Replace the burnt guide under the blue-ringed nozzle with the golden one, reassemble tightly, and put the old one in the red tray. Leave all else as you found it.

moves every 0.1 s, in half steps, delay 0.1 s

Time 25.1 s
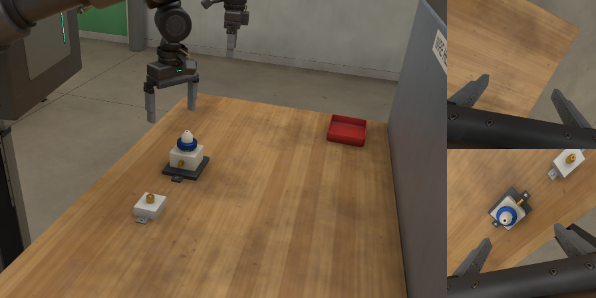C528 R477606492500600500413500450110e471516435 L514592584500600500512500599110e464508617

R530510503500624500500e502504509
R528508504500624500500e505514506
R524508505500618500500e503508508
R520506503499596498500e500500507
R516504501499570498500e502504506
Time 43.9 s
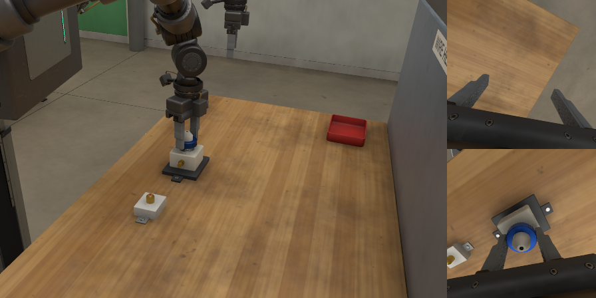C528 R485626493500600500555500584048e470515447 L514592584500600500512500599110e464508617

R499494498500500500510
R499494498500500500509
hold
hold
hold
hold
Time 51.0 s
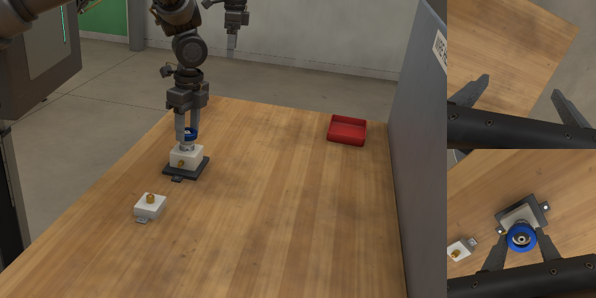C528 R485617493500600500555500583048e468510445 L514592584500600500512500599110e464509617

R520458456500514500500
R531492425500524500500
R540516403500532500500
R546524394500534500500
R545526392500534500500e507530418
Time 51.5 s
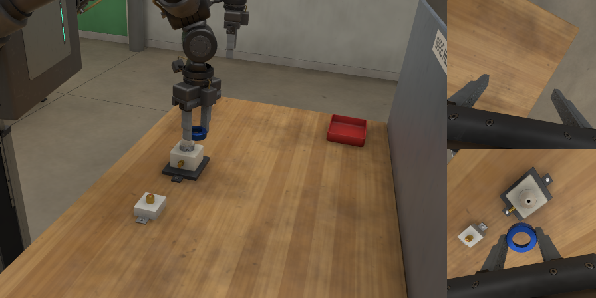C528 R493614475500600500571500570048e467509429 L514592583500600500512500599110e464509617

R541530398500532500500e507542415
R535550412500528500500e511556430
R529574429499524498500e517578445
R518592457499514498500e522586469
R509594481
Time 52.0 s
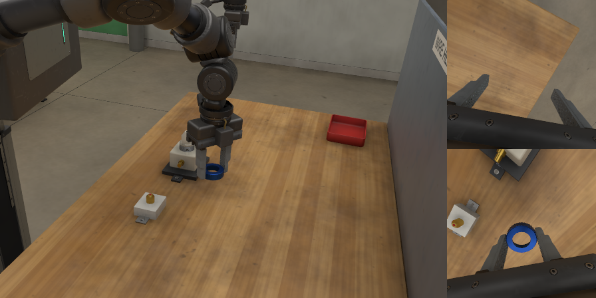C528 R502629454500600500585500553048e471525413 L514592583500600500512500599110e464509618

R500578497
R498554501500500500500
R500528503
R500514500500500500516
hold
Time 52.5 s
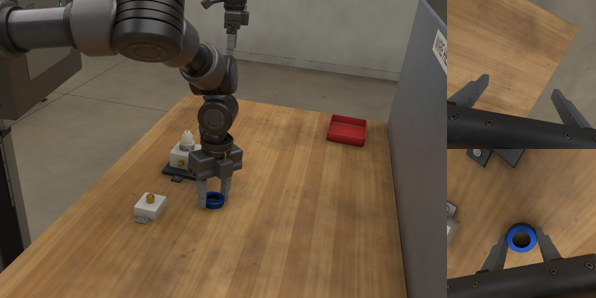C528 R502642454500600500585500553048e473535414 L514592584500600500512500599110e464508618

R498502501
hold
hold
hold
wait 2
R500476500
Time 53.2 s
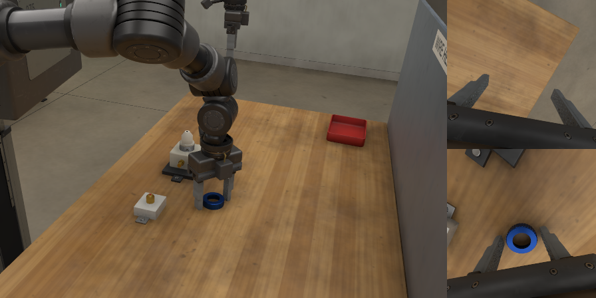C528 R502642454500600500585500553064e473535414 L514592583500600500512500599110e464508617

R500450500
R500422500
R497406502500500500491
R491396519
R485402536
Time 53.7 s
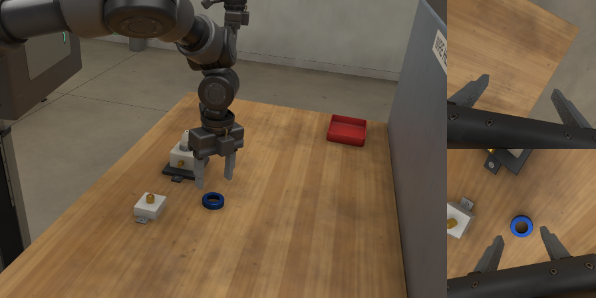C528 R501623455500600500585500553056e469521412 L514592583500600500512500599110e464508617

R473426565
R464450586
R459476600
R457492604
R459500600e507496580
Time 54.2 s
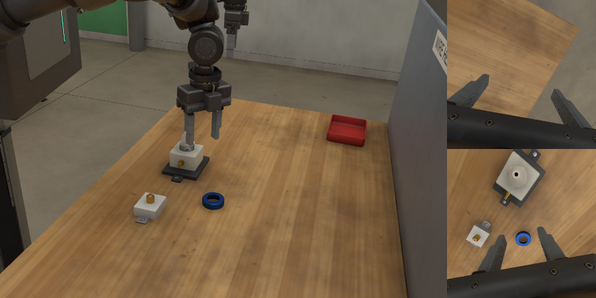C528 R492611476500600500585500553055e469514426 L514592584500600500512500599110e464508617

R462500593
R469500575
R476500555
R489500528
R496500508
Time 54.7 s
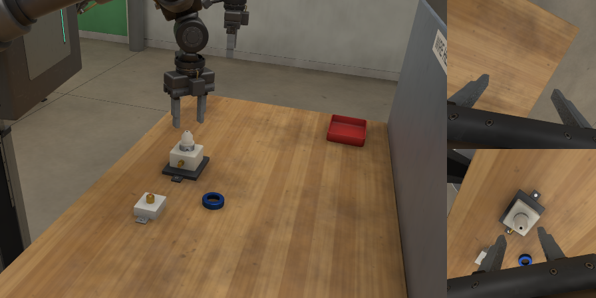C528 R485612493500600500585500553055e469514440 L514592584500600500512500599110e464509617

hold
hold
hold
R499524498500500500489
R499546498
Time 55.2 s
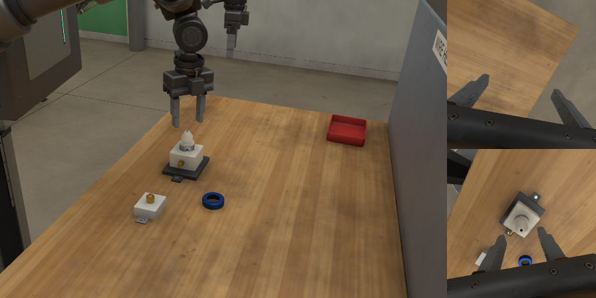C528 R485613493500600500585500553051e470515440 L514592584500600500512500599110e464509617

R499556498
R502548499
R500532500
R499516498
hold
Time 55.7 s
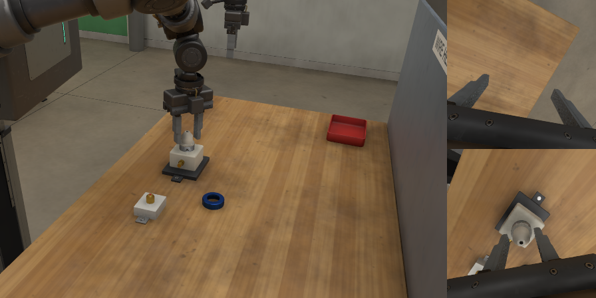C528 R485623493500600500585500553044e473522441 L514592584500600500512500599110e464509617

hold
R500500500
R500500500500500500477
hold
hold
hold
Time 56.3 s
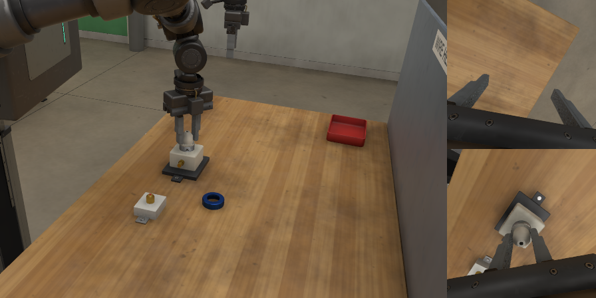C528 R485623493500600500585500553027e473522441 L514592584500600500512500599110e464509617

hold
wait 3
R500478500
R499454498
R502442486
R502450466
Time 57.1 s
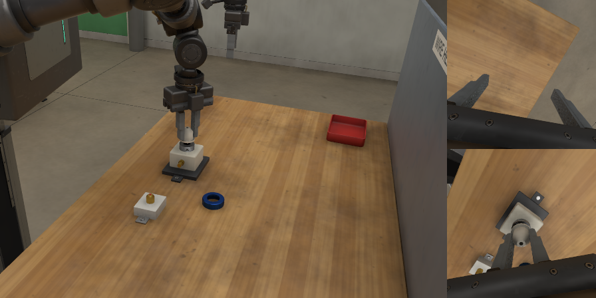C528 R485618493500600500585500553027e471517439 L514592584500600500512500599110e464509617

R510472433
R514498405
R519512384
R516516381
R516514381e479500408
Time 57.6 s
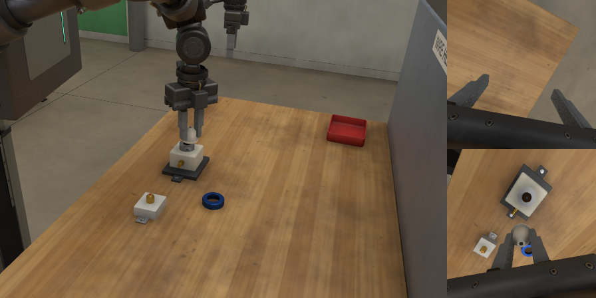C528 R489614472500600500585500553027e468515418 L514592583500600500512500599110e464509617

R516514384
R516512381
R516518381 L498498501499500498460
R516534391 L494494499496506495460e483490515
R514554405e487552432 L486488498492512489460e465484531
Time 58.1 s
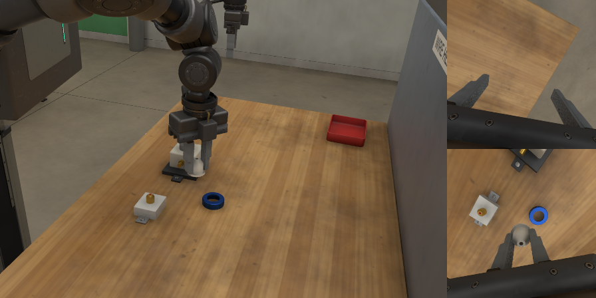C528 R493618442500600500585500553027e462518397 L514592584501600499512501599110e463508619

R509578441e502572456 L477480499487518480500
R503592473 L470474503483524473500
R499580496 L462468503481530467500
R500556503 L458464504483532463460
R500532503 L461464501485528463460
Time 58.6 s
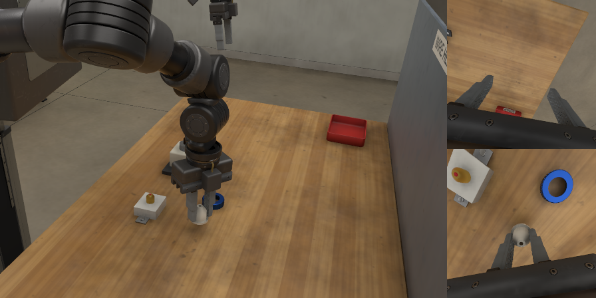C528 R495637431499600500585500553027e465533391 L507586583521597485533507594082e444511637

R499516498 L467468499486524468470
L476476498489518476500
R502504499500500500517 L484484499495512484500
L493492500498506491500
hold
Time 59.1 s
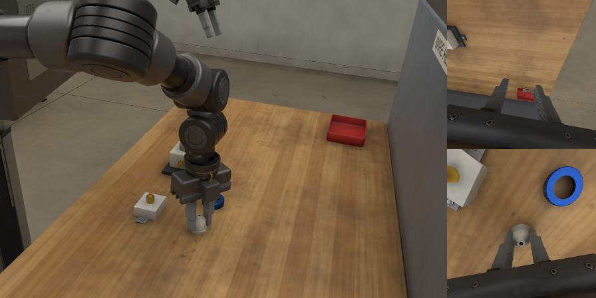C528 R495641432500600500585500553029e465535392 L500579583539588473550505587045e432520648

hold
hold
hold
hold
hold
L500500503
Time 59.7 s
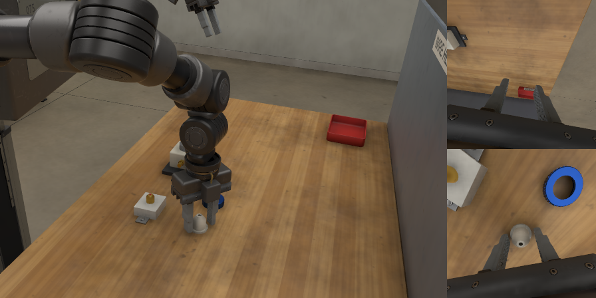C528 R495641432500600500585500553044e465535392 L500579584539588472550505587045e432521648

L498502507498498501500
L497502512496496501500
L497504517494494499500
L497506522493492500500e478516514
L496508525491492502500e473516515
